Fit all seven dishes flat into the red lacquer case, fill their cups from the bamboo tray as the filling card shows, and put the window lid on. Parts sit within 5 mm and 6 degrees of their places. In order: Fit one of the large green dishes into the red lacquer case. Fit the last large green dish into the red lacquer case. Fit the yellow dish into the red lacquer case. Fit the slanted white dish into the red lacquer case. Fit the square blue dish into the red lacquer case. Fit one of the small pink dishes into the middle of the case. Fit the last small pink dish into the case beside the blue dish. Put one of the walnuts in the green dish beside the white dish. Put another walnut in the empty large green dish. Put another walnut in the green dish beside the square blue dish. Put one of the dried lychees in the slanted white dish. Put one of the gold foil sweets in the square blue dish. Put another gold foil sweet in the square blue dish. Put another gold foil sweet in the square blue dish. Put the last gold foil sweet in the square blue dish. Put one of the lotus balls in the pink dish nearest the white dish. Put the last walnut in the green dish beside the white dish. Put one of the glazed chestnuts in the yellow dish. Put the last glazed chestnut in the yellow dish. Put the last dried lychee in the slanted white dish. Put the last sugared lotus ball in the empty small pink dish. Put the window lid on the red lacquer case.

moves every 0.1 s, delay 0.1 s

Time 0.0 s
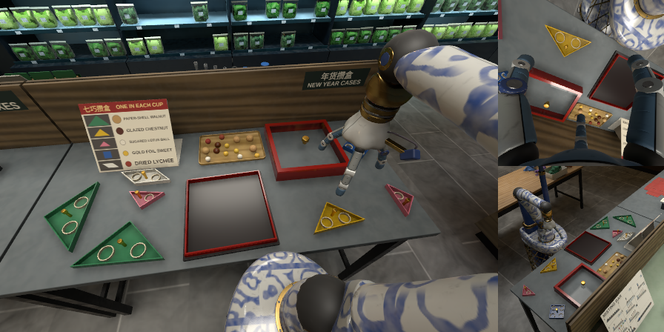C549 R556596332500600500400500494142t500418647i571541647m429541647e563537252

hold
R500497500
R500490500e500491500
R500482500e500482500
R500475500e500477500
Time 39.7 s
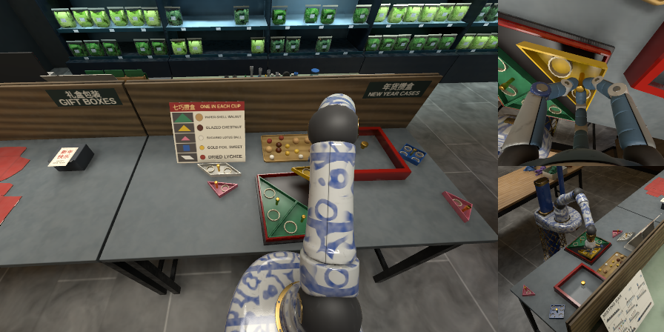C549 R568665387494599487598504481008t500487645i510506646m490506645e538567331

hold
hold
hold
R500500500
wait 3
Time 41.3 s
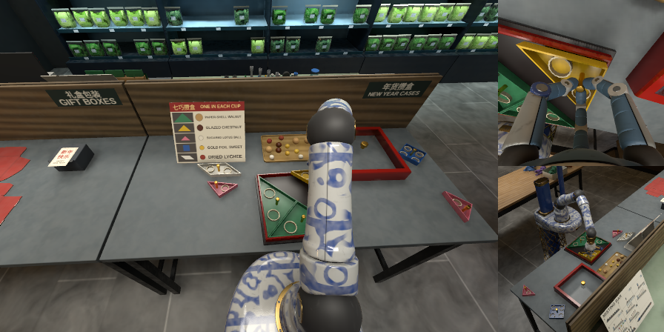C549 R569670387494599488598503480008t500487645i510506646m490506645e538569333

R500505500
R500505500
R500505500
R500505500
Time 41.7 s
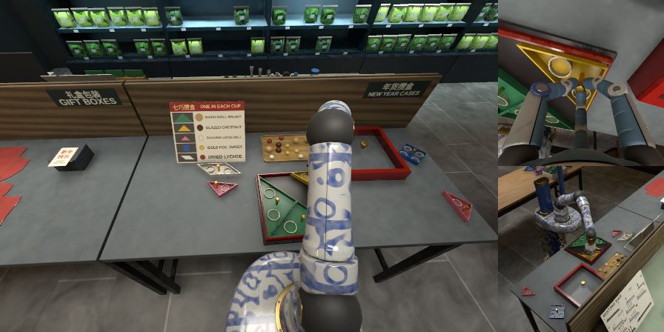C549 R569673387494599487598503480008t500487645i510506646m490506645e539570333

R500505500
R500504499
hold
R500500500
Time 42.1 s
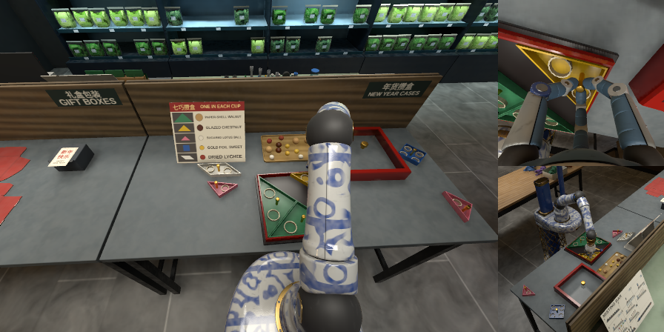C549 R569674387494599488598503480008t500487645i510506646m490506645e539571334

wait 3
Rt500508496i490493494m508495495
Rt500499500i499500500m501500500
R500499500i501500500m499500500
R500497500t500499500i501501500m499501500
R500491500t500499500i502501500m498501500
R498483500t500498500
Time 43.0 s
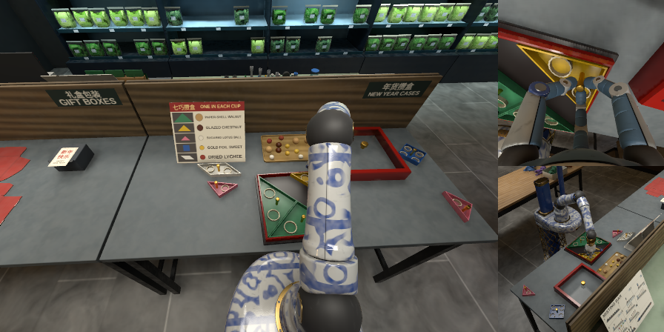C549 R569673387494599488598503480013t500484646i513507646m488507646e539570333

R487476501501500500500t500494500i506503500m495503500
R472474504501499500500t500495500m495503500
R455481507501499500500m495503501
R444492508501498499500t500499501
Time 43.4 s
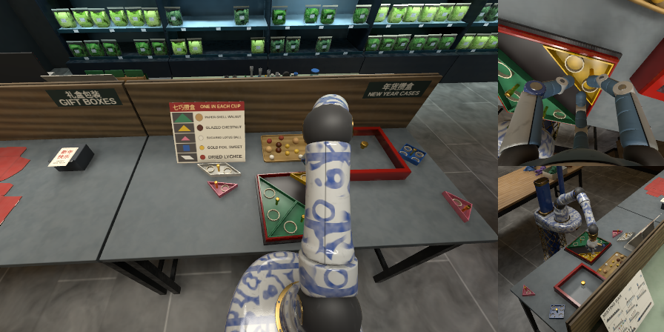C549 R559663389495599489598503481024t500479646i518510646m483510646e533564330

R438498509502498499500
R437498509502498499500i501501500
R438498509502498500500
R438499509502498500500
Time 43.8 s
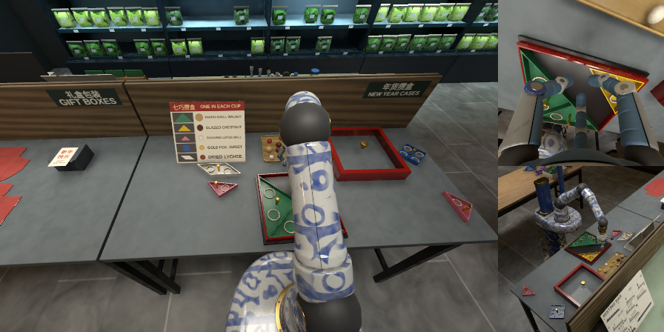C549 R534663393496600492599502484027t500479647i519511646m482511646e520563327

R437499509502498499500t500499500
R437499509502498499500
R439499509503498500500
R439499509503498500500
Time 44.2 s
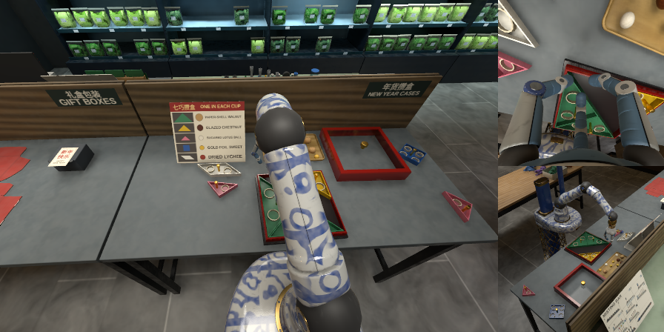C549 R508662397498600494599501486027t500478647i519511646m482511646e509566326

R438499509503498500500
R437499509502498499500
R438499509502498499500
R439499508503498500500
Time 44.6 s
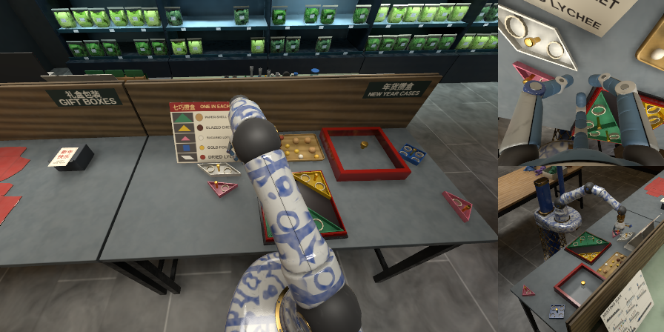C549 R482662400500600497599500489028t500478647i519511646m482511646e497574327

R445503508503498500500
R452508507502498500500
R469513505
R485515502
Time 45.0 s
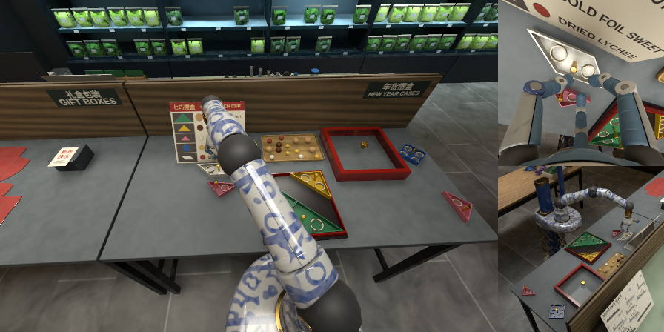C549 R463665403501600499600499492028t500478647i519511646m482511646e490585329

R497510500501500501500
R500504500
hold
hold
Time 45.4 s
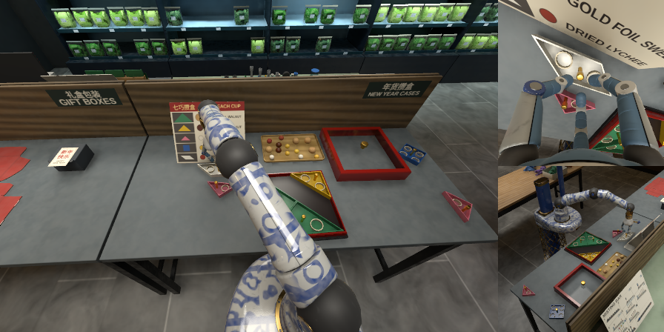C549 R462667403500600500600500492028t500478647i519511646m482511646e490587329

hold
R500505499
R500511499
R499516499
R500517499
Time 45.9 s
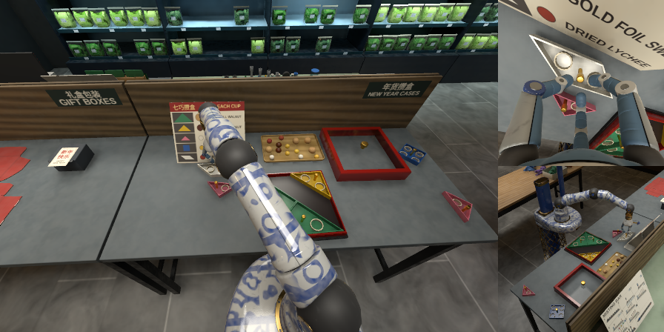C549 R461671403500600500600500492028t500478647i519511646m482511646e489588329

R500515499
R500513499
hold
R500502500
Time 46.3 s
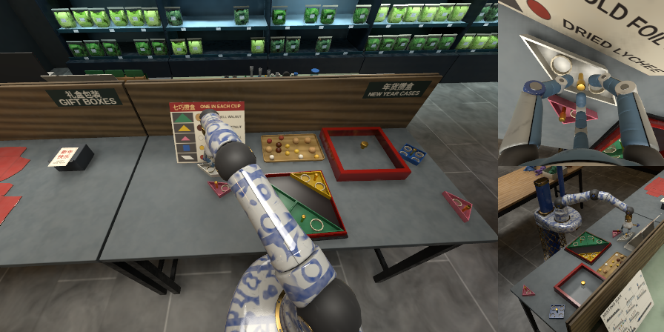C549 R461677403500600500600500492028t500478647i519511646m482511646e489590330

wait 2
Rt500506500i496498500m505497500
Rt500511500i491495500m508495500
Rt500505498i495497498m505497498
Rt500502500i499500500m501499500
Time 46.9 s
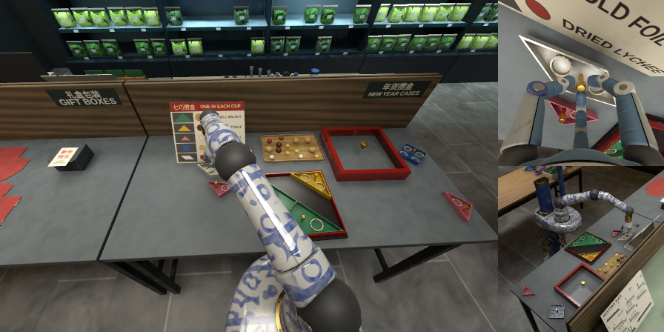C549 R461677403500600500600500492015t500485647i514508647m486508647e489590330

Rt500503500i497498500m503498500
Rt500505499i495497498m505497498
Rt500511494i486492492m514492492
Rt500516490i480489486m520489486
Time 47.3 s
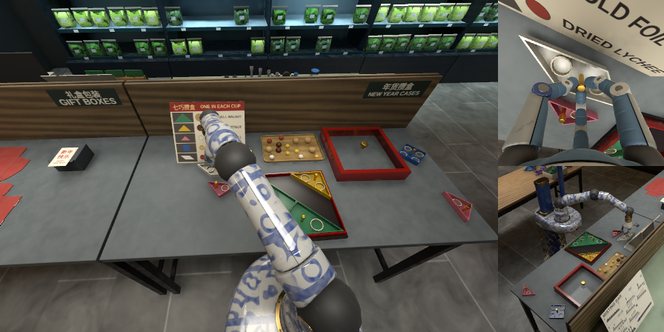C549 R461677403500600500600500492011t500487647i512507646m488507646e489590330

R500495500t500515491i481489488
R500487500
R500476500m518489488
R501465499
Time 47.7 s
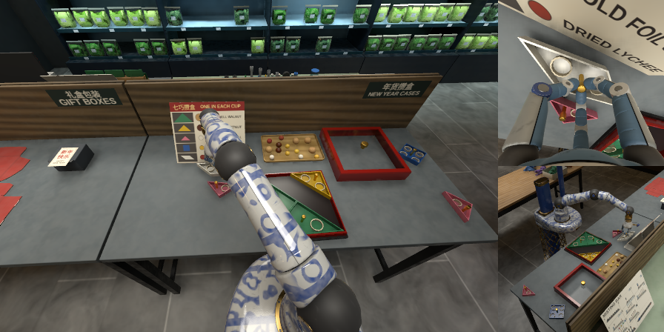C549 R461673403500600500600500492008t500488645i511507645m490506645e489588329

R509460497
R523462494
R539473491
R552487487500499500500t500513493i482487488m519493489
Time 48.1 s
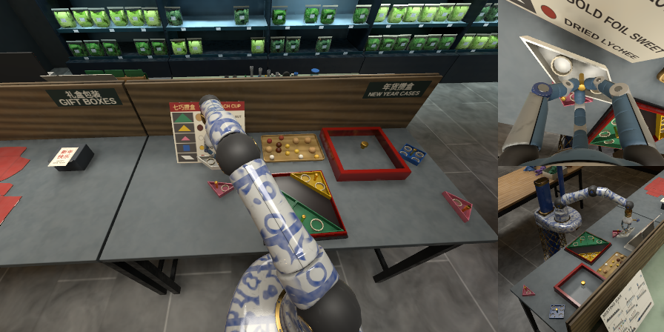C549 R467659401500600501600500492008t500489645i511508645m489504645e493575325

R559497485
R562499484
R562499484499499500500
R561500484i482487487m519494489
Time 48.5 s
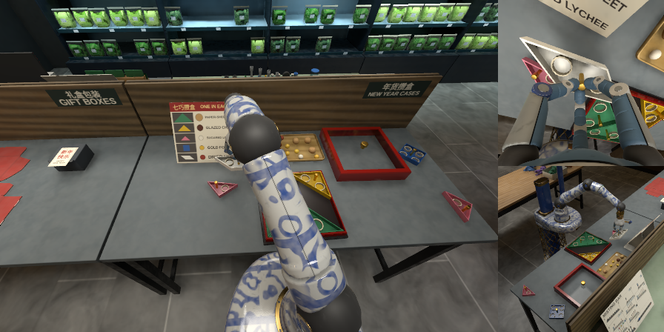C549 R491657395499600501600501493008t500489645i511507645m489504645e503561320

R562500484
R562499484
R559499485499499499500
R554500486
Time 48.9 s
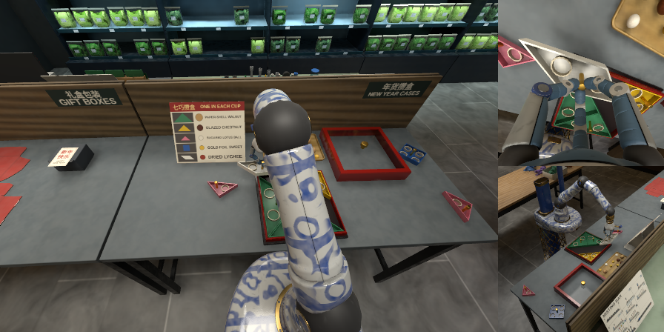C549 R517657389499600501600501494008t500489645i512507645m490504645e514554317

R544500489i482486487m519495489
R532499492
R518499496
R507500498
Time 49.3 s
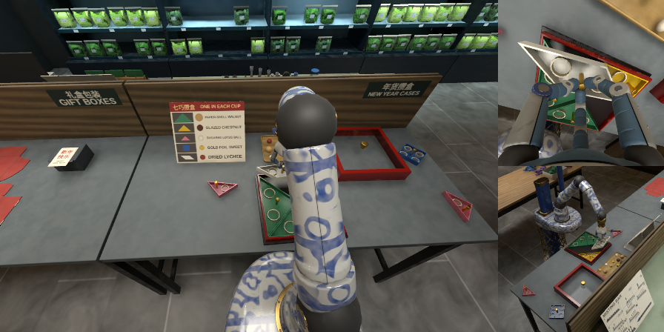C549 R533657384499600500600501494008t500489645i512506646m490505645e520552316

hold
R500499500
R500499500
Ri480488486
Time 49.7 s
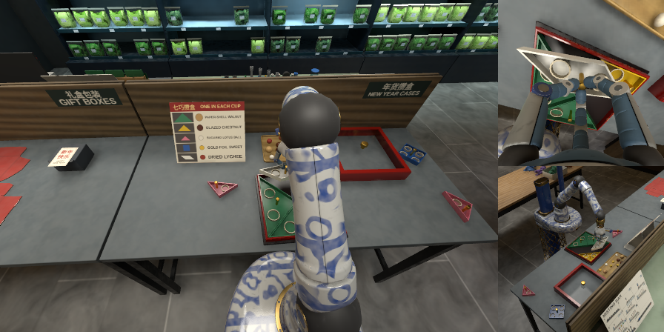C549 R534657384500600500600500495008t500489645i513506646m491505645e520552316

hold
hold
R500498499501504500500e495499498
R499498499501508500500
